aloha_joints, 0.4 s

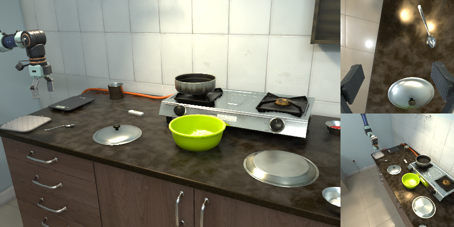R joints 17 9 87 0 -96 -17, 378 -117 193, 0 0 -100, 0 100 0, 96. Torso joints 572. Base. Camera 1158 -1229 552, -20 92 -35, 98 20 -4
[0.301, 0.153, 1.526, 0.000, -1.679, -0.301, 1.00, 0.572, 0.000, 0.000, 0.000]

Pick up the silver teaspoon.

[0.249, 0.127, 1.499, -0.016, -1.660, -0.357, 0.59, 0.572, 0.000, 0.000, 0.000]
